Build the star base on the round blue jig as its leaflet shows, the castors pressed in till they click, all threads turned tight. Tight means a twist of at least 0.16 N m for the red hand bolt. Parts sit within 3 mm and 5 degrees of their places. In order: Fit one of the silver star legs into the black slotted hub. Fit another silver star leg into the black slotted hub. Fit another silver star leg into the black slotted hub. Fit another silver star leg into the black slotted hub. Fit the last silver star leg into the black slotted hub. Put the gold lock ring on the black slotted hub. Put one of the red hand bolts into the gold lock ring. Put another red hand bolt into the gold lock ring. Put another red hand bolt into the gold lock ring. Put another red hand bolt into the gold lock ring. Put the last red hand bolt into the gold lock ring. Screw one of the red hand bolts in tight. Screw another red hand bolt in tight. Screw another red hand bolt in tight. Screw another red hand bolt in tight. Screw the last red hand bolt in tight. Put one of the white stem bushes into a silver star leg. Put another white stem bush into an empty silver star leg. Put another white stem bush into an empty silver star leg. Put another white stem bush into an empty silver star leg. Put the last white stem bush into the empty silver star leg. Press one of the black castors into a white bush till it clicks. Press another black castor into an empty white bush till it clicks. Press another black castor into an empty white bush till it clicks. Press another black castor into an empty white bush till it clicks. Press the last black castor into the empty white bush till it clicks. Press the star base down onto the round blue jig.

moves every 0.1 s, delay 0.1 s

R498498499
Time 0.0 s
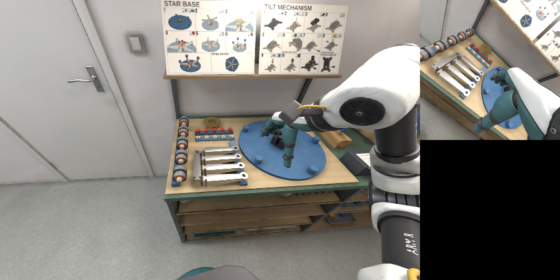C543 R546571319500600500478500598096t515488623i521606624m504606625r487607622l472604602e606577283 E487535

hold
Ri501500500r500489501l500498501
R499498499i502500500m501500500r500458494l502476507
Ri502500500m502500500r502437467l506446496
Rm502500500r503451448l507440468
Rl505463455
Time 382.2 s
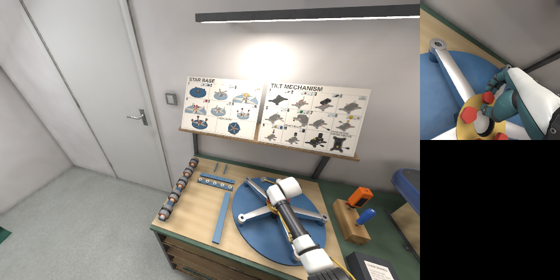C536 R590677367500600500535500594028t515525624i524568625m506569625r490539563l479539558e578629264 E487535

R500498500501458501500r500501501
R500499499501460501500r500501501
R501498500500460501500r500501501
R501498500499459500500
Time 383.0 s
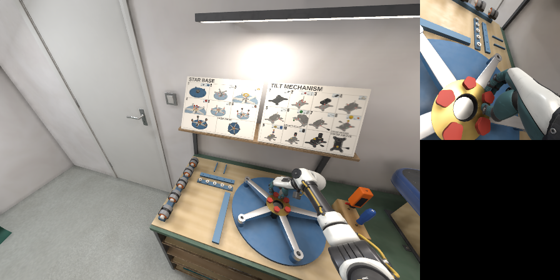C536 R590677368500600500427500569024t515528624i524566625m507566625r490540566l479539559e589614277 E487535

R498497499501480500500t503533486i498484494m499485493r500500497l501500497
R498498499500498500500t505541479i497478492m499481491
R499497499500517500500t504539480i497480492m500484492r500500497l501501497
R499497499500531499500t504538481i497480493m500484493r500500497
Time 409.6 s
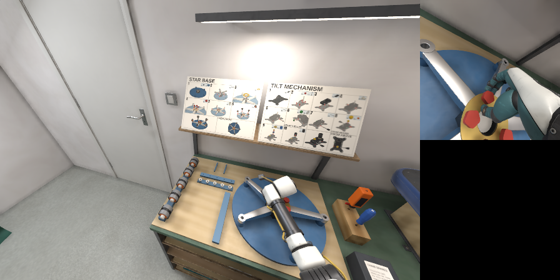C536 R590678367500600499550501586029t515525624i524569626m506569626r490541566l479539560e572630267 E487535

R500497500501453501500
R499497500501457501500
R499498500501464501500
R499497500501478500500
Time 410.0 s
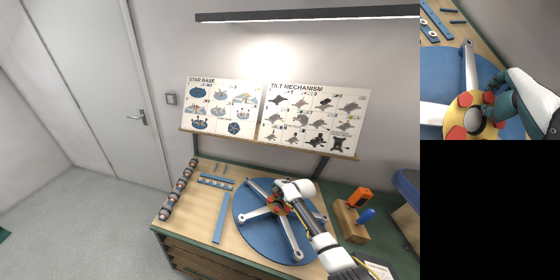C536 R590678367500600500489500599029t515525624i524569626m506569626r490541566l479539560e586624264 E487535

R499497500
hold
Rt500504501i500494500m500494500
hold
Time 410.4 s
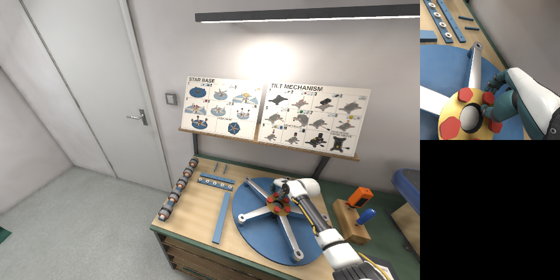C536 R590678368500600500476500597029t515525624i524568626m506568626r490541566l479539560e589621265 E487535

Rt500505500i500493500m500494500
Ri499497499m500498499
Rt502520494i498490497m500491496r500500498l500500498
Rt504534486i497483493m499484492r500500497l501500497
R500499499500505500500t505541480i497478491m499480490
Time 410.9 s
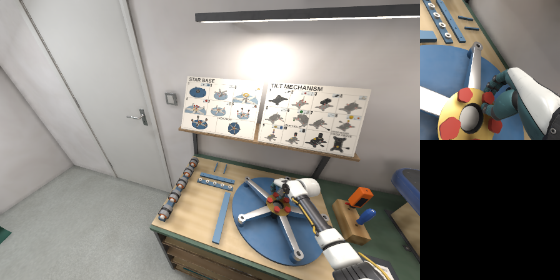C536 R590678368500600500476500597020t515528625i524564626m506564625r490541565l479539559e589621265 E487535

R499499499500519500500r500500497l501501497
R499498499499533500500i496478491m499479490r500500497
R499498500499542500500l500500498
R500499500500545500500t509539481m496477489r500500497l500500498
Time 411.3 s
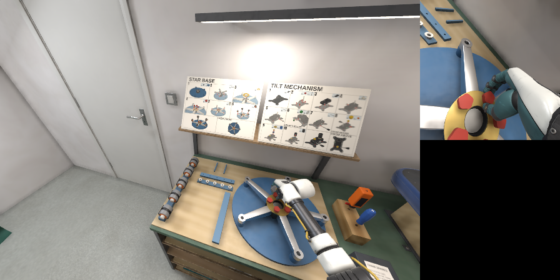C536 R590678368499600500507500600018t511530624i525562625m511565626r491541562l479540555e585624263 E487535

R501498499500546499500
R502498498499543499500t517540480i496483493m493476488r499500497l500501498
R502498498499529499500t521539481r499501497l500501498
Rt525539481i496486494m493475487
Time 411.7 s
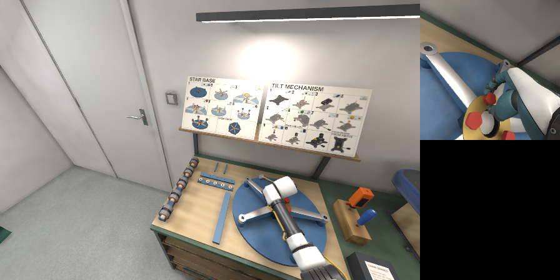C536 R590678368499600501562500579014t501532622i524557624m512565625r490540559l479540553e573630266 E487535

Rt527539480m493474486l500501499
Rt528540479r500501499l500501499
hold
Rt515522494i498492497m500487495
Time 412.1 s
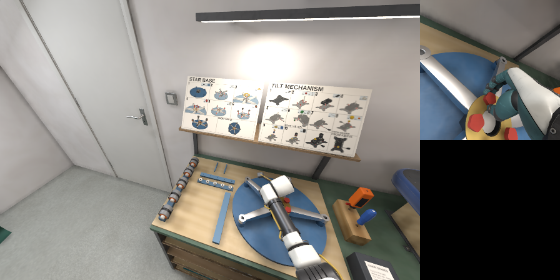C536 R590678368499600501565500576014t503532622i524558625m506564625r490542557l478542551e570631267 E487535

Rt498500500i500498500m503499500r500499500l500499501
Rt497498499i500501499m503502500
Rt498497499i499503499m501504499
Rt503493500i500507499m500507499r500499502l501500502
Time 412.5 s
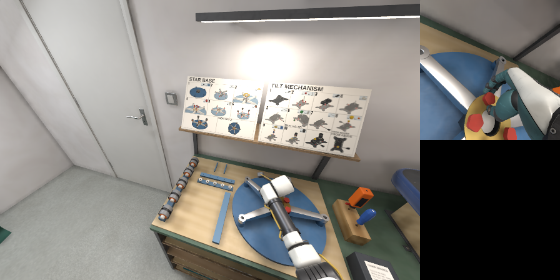C536 R590678368499600500566500575020t502529622i526561625m509566626r490541557l478541552e570631268 E487535

Rt508494501i499507500m499504500r500500504
Rt510497502i498507501m498500501r500500503l501499505
Rt508500501i499503501m498498500r500500506l500499503
Rt505501501i499500501l500500503
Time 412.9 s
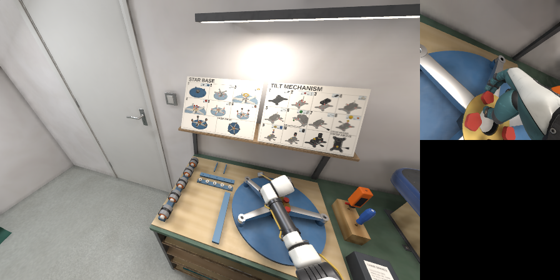C536 R590678368499600500566500575031t510524624i524570625m507570626r490540561l479540555e570631268 E487535

Rr500500504l500500502
Rt502501500i500499500
Rl500500501
Rt501500500r500500501l500500501
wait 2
Rl501499501
R499498500
hold
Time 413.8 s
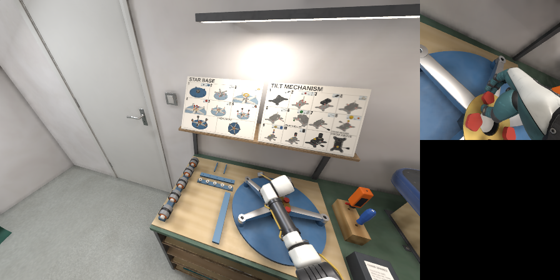C536 R590678368499600500566500575029t515525624i524569626m506569625r490540566l479539560e570631268 E487535

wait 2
R499489499t500499500i500501500m500501500
R496480497
R485477488
R473484478
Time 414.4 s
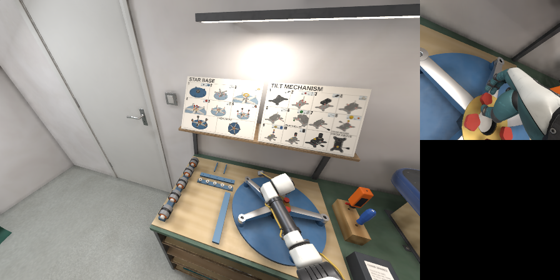C536 R590674367499600500566500575031t515524624i524569626m506570625r490540566l479539560e571630268 E487535

R472494477
R480501484500497500500
R490503492500480500500
R496501498500461500500
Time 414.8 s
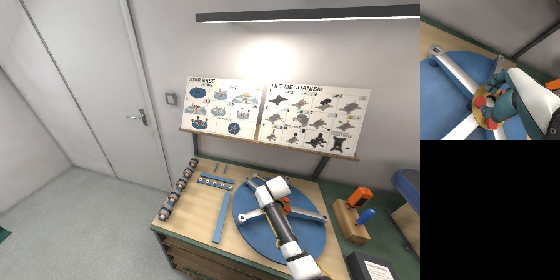C536 R580671360500600500565500576031t515524624i524570626m506570625r490540566l479539560e568634261 E487535

R500499499500450500500
R500498499500450500500
R500497500501467501500
R499497501501487501500
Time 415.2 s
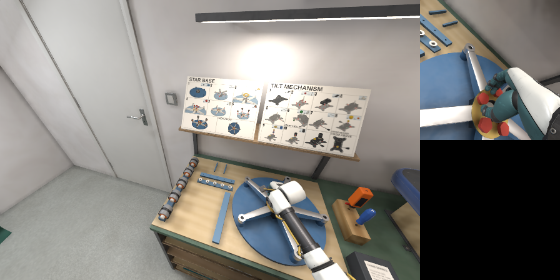C536 R579672359500600499510501600031t515524624i524570626m506570625r490540566l479539560e583628255 E487535

hold
hold
hold
R499504499m500499500
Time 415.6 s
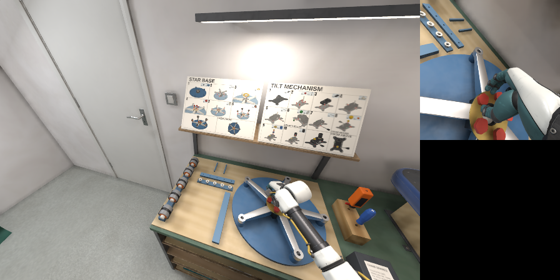C536 R579672359499600500498500600031t515524624i524570626m506570625r490540566l479539560e587626255 E487535

R497509499500500499500t500501500i500499500m499500500
R497511499t501505499i500497499m500498499r500500499l500500499
R498509500500497500500t500501500i500499500m500500501r500500499l500501500
R499505500500483500500m500499500r499500500l500500501
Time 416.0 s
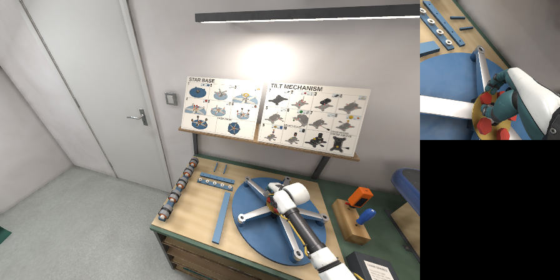C536 R579675359500600500498500600029t515525624i524568625m506569625r490540566l479539559e584627255 E487535

R499501501500467500500r500500501l500500501
R500498501501465500500
R500497500501480500500
hold
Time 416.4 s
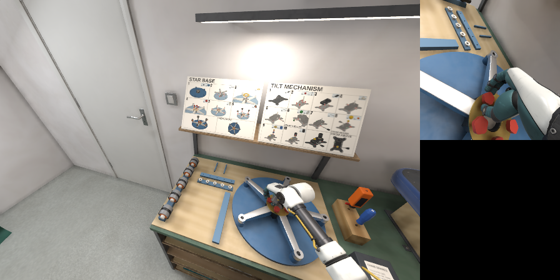C536 R579677360500600500464500593028t515525624i524569626m506569625r490540566l479539560e590623258 E487535

R498498499500499500500
Rt500504500i500494500m500496500
hold
Rt500504500i500494499m500496500
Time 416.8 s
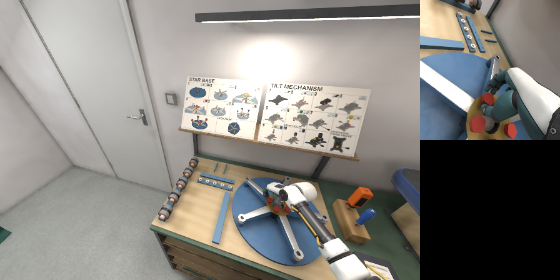C536 R579677360500600500459500591026t515526624i524567626m506568625r490540567l479539560e591622258 E487535

Rt500501500i500499500m501500500
Rt501514496i499493498m500494498r500500498l500500499
Rt503529489i498485495m499487494r500500497l501500497
Rt505540481i497479492m499481491r500500497
Rr500500497l501501497
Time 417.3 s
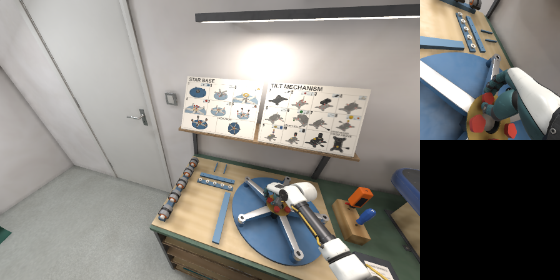C536 R579677359500600500459500591019t515530624i525562625m506565625r490540564l479539558e591622258 E487535

R500498500500508500500i496481492m499480491r500500497
R500498500499524500500r500500497l500500498
R500499500499537500500r500500497l500500498
R500499501500544499500
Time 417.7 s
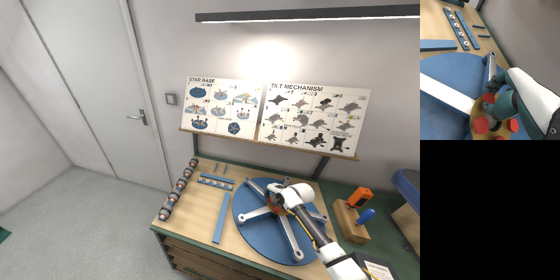C536 R578677359499600499478500598017t512531623i526559625m506565625r490540561l479540555e589624257 E487535

R501499501500546499500t510538481i495484493r500501497l500501498
R502498500500547499500
R503498499500540499500t514538481i495486494m499477489l500501498
R503498499500524499500t516538481r499501498l500501498
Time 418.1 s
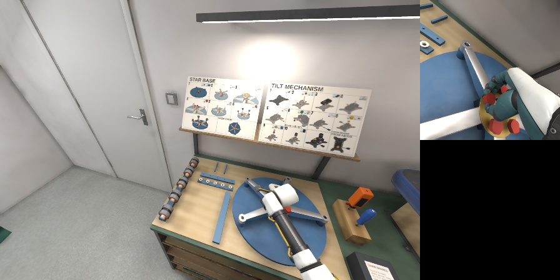C536 R578677360499600500539500592016t507532623i525558624m505567625r490541558l479541553e575632256 E487535

hold
R503498498499503499500
Rt520538481i496484493r500502499
hold
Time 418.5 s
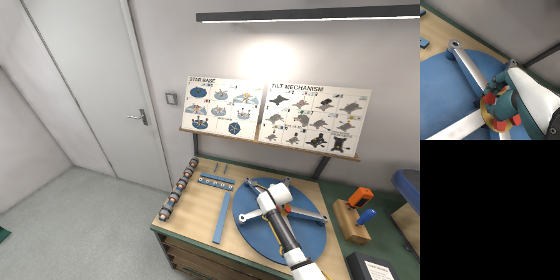C536 R578677360499600501550500587015t506532623i524558624m502565625r490541556l478542551e570634257 E487535

Rt518533485i497486494m503481491
Rt508515496i499494498m502492497r500499500
Rt500499500i500501500m499500500
Rt499498500i499502500m498503500
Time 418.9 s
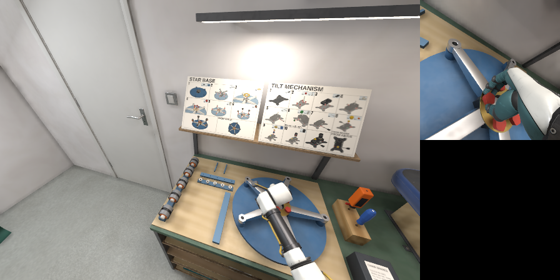C536 R579677360499600500550500586017t506531623i525559625m504565625r490542556l478542551e570634257 E487535

Rt499496500i499504500m499505500
Rt503494500i499506500m501507500r500499502l500499503
Rt507495501i499506500m501509501r500499506
Rt507498501i499505500m503510501r500499505l501498506
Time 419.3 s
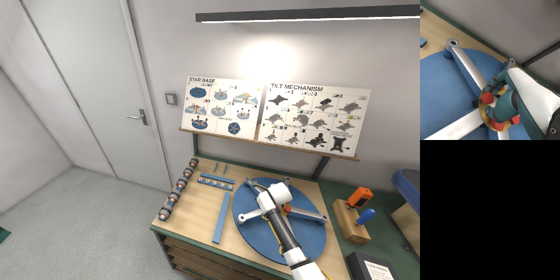C536 R579677360499600500551500586027t507525623i524567625m504567624r490541557l478541553e570634258 E487535

Rt505500501i500502500m502510501
Ri500499500m503510501r500500502l500500503
Rt502501500i500499500r500500502l500500502
Rm502506501r500500502l500500502
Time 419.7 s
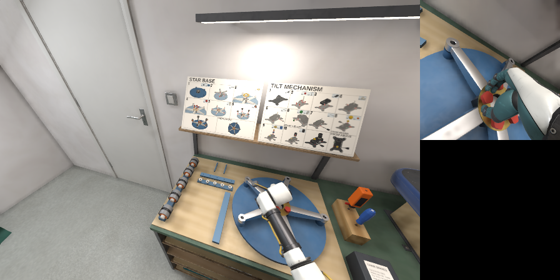C536 R579677360500600500551500586033t514524624i523569625m507575625r490540562l478540558e570634258 E487535

Rm501503501r500500502
Rm500502501r500500502
R499496499t500499500i500501500m499497500r500500502
R499487499m498495500
R502480492
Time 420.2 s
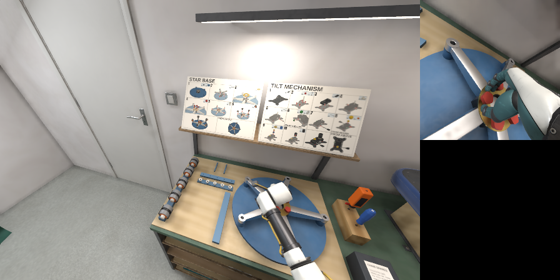C536 R579676360500600500551500586033t515525624i523569625m508576625r490540565l478540559e570634258 E487535

R508478476t501500500m499500500
R511485465t501507499i500496499m500498499r500500499l501500499
R509495469t500502500i500499500m500499500r500500501l501500500
R505502480500493500500t501508499i500497500m500495499r500500499l500500499
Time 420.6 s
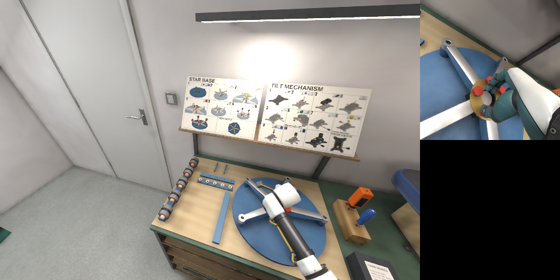C536 R582669351500600500551500586030t515525624i523569625m506573625r490540566l479540559e579631250 E487535

R502503491500476500500t500496501i500502501m500498501r500500501l500499501
R500500498500461500500
R500499501500455500500l500500501
R499498501500460500500
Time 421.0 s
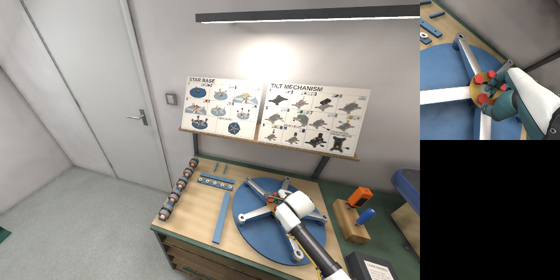C536 R583671346500600500524500597028t515526624i523569626m506569625r490540566l479539560e593623243 E487535

R499498501500477500500
hold
hold
R499498500
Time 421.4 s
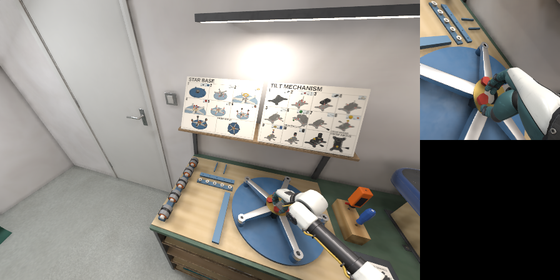C536 R583671347500600500488500599030t515524625i523569626m506570626r490540566l479539560e602614244 E487535

hold
R499501500
R499507500
R499512500501499500500t500501500i500499500m500499500
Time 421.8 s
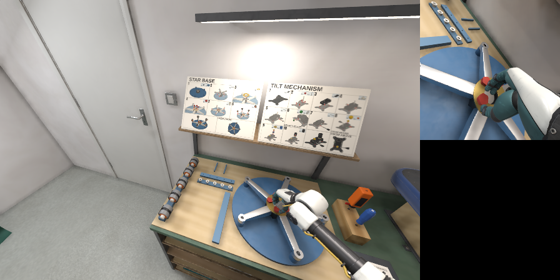C536 R583671347500600500488500599030t515524625i523569626m506570626r490540566l479539560e603614244 E487535

R499513500
R499511501500494500500
R499506500500481500500
R499501500500469500500
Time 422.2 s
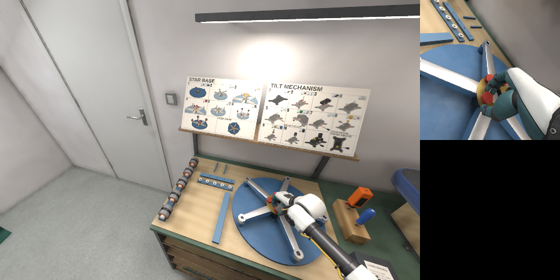C536 R583676347500600500485500599029t515525625i523568626m506569626r490540566l479539560e599617244 E487535

R500498500500464500500
R500498501500462500500
R499498500500461500500
R498498500500460500500
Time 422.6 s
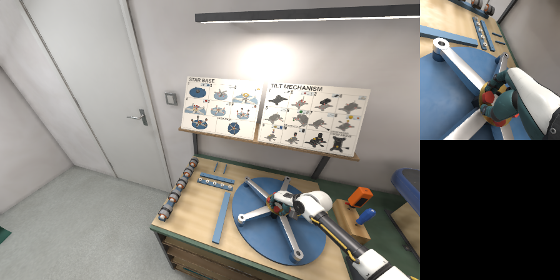C536 R583677347500600500442500581029t515525625i523568626m506569626r490540566l479539560e605610251 E487535

R498497500500458500500t500504500i500496500m500496500
R499498501500455500500t500510498i500495499m500495498r500500499l500500499
R499498500500453500500t502526491i499487496m499487495r500500497l500500497
R498498499500466500500t503533486i498483494m499484493l501500497
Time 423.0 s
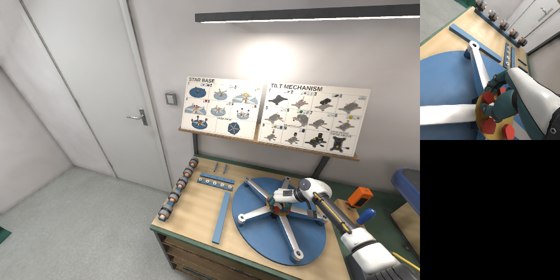C536 R583677347500600500407500536023t515529624i524566626m506567626r490540566l478539560e600612264 E487535

R497498499500486500500t502523491i498488496m500488495r500500497
R498498499500514500500r500500497l501501497
R498498499500537500500t501521492i498491497m500492496r500500497
R498498498500547499500t501519494i499492498m500493497r500500497l500500498
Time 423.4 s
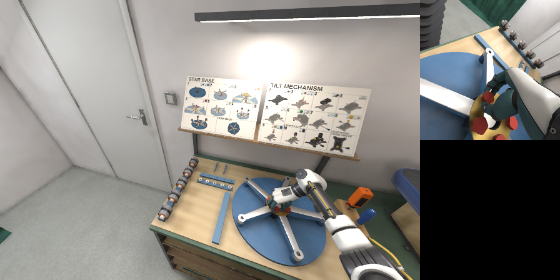C536 R583677346499600500401500514019t516530624i524564625m506564625r490540562l479540556e595614269 E487535

R499498499500545500500t501517495i499493498r500500497l500500498
R498498500500542500500t502515495i499494498m500493497l500500498
R498498500501539500500t503514496m500493498r500501497l500501498
R498498500501538500500l500501498
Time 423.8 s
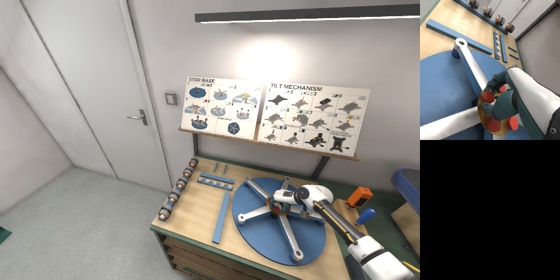C536 R583677347500600499428500570020t514530624i524564625m506565625r490540559l479540553e604610255 E487535

R498498500501539500500t503516495i499493498m500492497
R498498500500540500500t504517495r499501499l500501499
R499498500500541499500t504519494i498491498m499490497
R499498500500544499500t504519494r499502499
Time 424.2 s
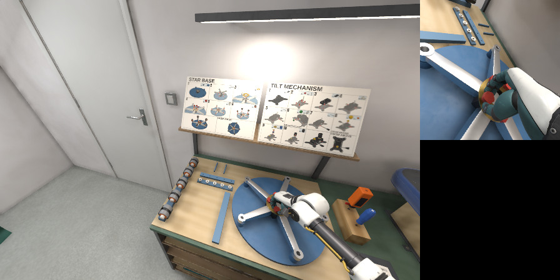C536 R583677347499600500475500597020t514530624i524564625m506566625r490541557l478541551e601616245 E487535

R499498501500549499500
R499498501500552499500t503517495m500491497
R499498500500554499500t502514496i499492498m501493497
R499499500499554499500t502512497i499494498m501495498
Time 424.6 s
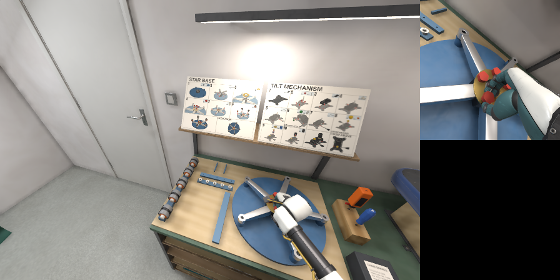C536 R583677347499600500540500592019t515530624i523564625m505564625r490543556l478542551e584629244 E487535

R500499500499554499500t502510497i499495498
R499499500499554499500t502509498i499496499m500496499
R499499499499553500500
R499498499499553500500t502513497i499495499m500495499
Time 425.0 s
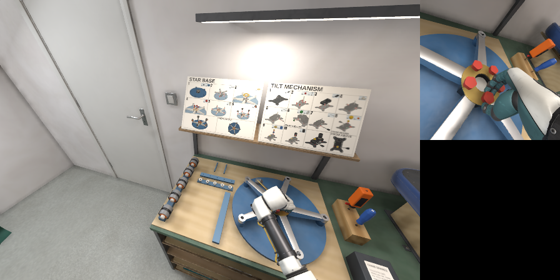C536 R583677347499600501592500540020t515529624i524564625m506565625r490543556l478542551e564636256 E487535

R500499499498553500500t502511497m500495498
R499498499498536499500t501504499i500498499m500498499
R499498499t500499500i500501500m500501500
R499498499500486500500t500497500i500503500m500503500
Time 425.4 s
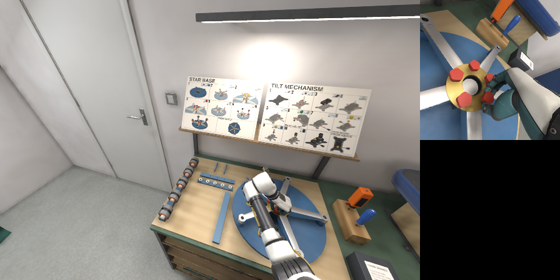C536 R583677347500600500597500474021t515529624i524564625m506565625r490543556l478542551e555633272 E487535

R499498498500463501500t500497500i500504500m500503500
R499499498500450500500m500502500
R499498498501447499500r500499502l500499501
R499498499501447500500t500499500
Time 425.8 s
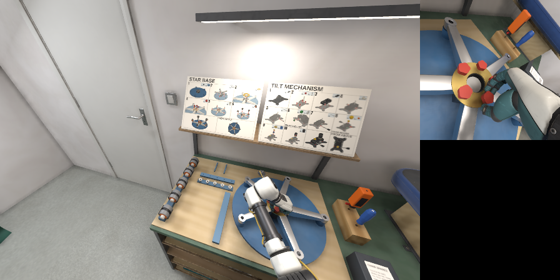C536 R583677347499600500599501513027t515526624i524568625m506568625r490543556l478542551e559636263 E487535

R500498500501446500500m500502500l500499501
R500499500501446500500r500500502l500500501
R499499499501446500500r500499506l501499505
R499498499500447501500l501500504
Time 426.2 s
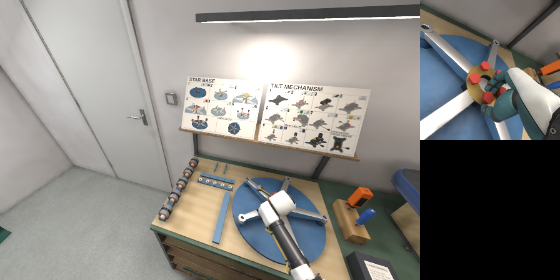C536 R583677347500600500564500577029t515525624i524569625m506569625r490542558l478541552e575634247 E487535

R499498500500447501500r500500504l501500502
R499498501501450501500r500500502l500500502
R499498500501455501500r500500502
R499498500500459500500
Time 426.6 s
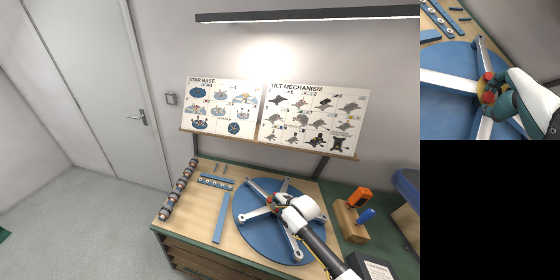C536 R583677347500600500495500600029t515525624i524569625m506569625r490541564l478540556e596620243 E487535

R500498501500461500500l500500501
R500498501500462501500r500499501
R500498501500462501500l501500501
R499498501500461500500
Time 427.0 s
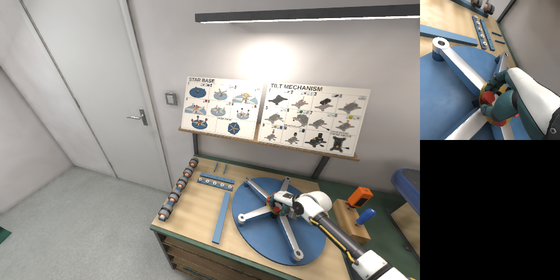C536 R583677346500600500443500582029t515525624i524569625m506569625r490541565l478540558e605611250 E487535

R499497501500459500500t500503500i499497500m500497500l501499501
R498497500500455500500t500504500i499495500m500495500
R498498500500452501500t500501500i500498500m500498500
R498498500500464501500t501509498i499496499m500496499r500500499
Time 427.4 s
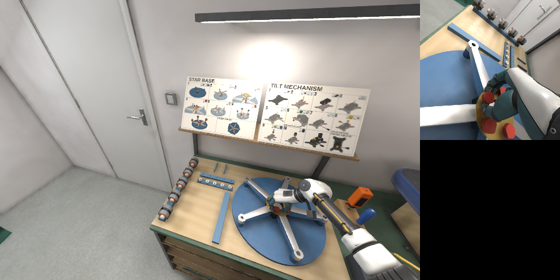C536 R583677347500600500407500538025t515527624i524567625m506567625r490540566l479539559e600612263 E487535

R498498499500485500500t502522493i499490497m500490496r500500497l500500498
R499499499500513499500t503535485i498484494m499485493
R499499499500537499500r500500497l501500497
R499498498500546500500t502533486i498485495m499486494r500500497
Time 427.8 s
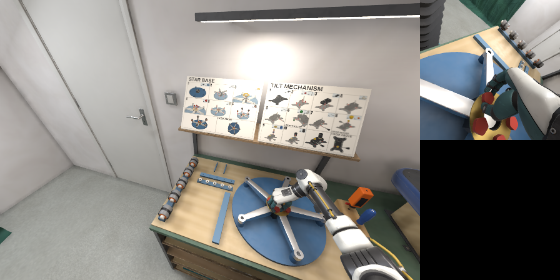C536 R583677346499600500401499514019t516529624i524564625m506564624r490540564l479539558e595614269 E487535

R499498499500544500500t502530488i498486496m500487495r500500497l501501498
R499499500500542500500t503525491i498489497m501488496r500500497l500500498
R498499500500540500500t504521493i498491497m501490496r500500497l500500498
R498498500500539500500t504514496i498494498m500494498l500500498
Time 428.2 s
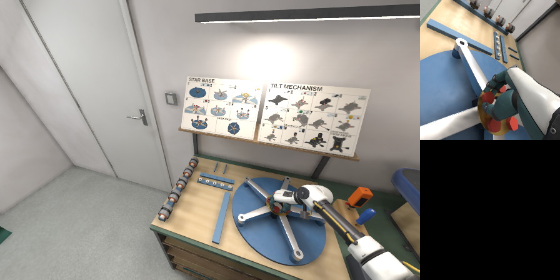C536 R583677347500600500428500569019t514530624i524563625m506565625r490540561l479540555e604610254 E487535

R498499500500538500500t504510498i498496499m500496499r500501497l500501498
R499499500500539499500t503508498i499497499m500497499l500501498
R499499499500541499500t503508498i499498499
R499499499500545499500t503509498i499497499m500496499r500501499l500501499
